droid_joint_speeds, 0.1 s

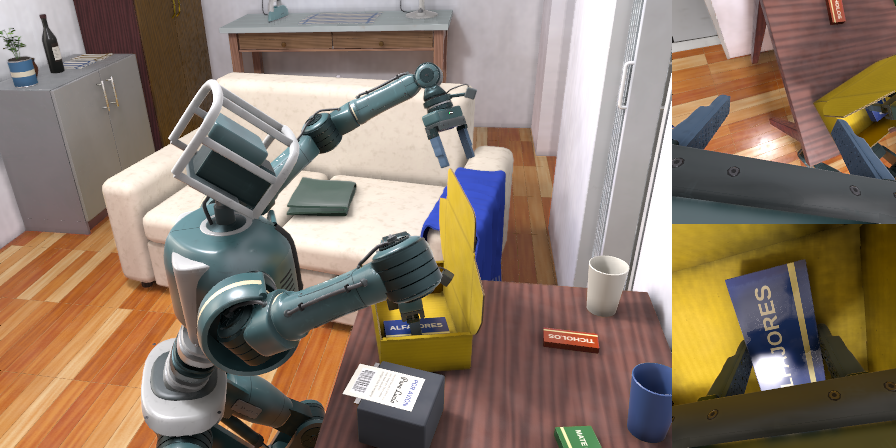R joints 125 26 -121 120 -79 64 94, 390 -90 27, 17 -3 -98, -16 -99 0, 66. L joints 117 33 -90 50 120 -94 -25, 592 219 280, 20 -46 -87, -78 -61 14, 110. Torso joints 260. Base. Camera 64 -1088 841, 15 87 -46, 98 -19 -5

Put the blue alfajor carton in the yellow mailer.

[-0.04, -0.02, -0.05, -0.01, -0.04, -0.05, 0.02, 0.26, 0.00, -0.02, 0.00, -0.04, 0.00, -0.01, -0.01, 0.00, -0.005, 0.000, 0.000, 0.00]
